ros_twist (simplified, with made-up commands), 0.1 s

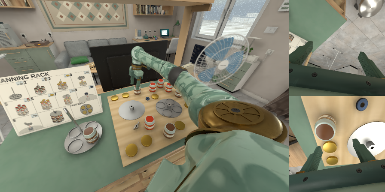R 584 -492 106, 5 17 -98, -94 34 1, 74. L 443 315 309, 43 -1 -90, -1 100 -1, 110. Base. Head -52 39. Camera 160 -67 490, 48 -61 -63, -78 -62 0

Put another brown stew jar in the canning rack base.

right_twist: {linear: {x: 0.024, y: -0.110, z: -0.019}, angular: {x: 0.00, y: 0.00, z: 0.00}}
right_gripper: {position: 0.074}
left_twist: {linear: {x: 0.000, y: 0.000, z: 0.000}, angular: {x: 0.00, y: 0.00, z: 0.00}}
left_gripper: {position: 0.110}
cmd_vel: {linear: {x: 0.000, y: 0.000}, angular: {z: 0.00}}
head: {pan: 0.00, tilt: 0.00}
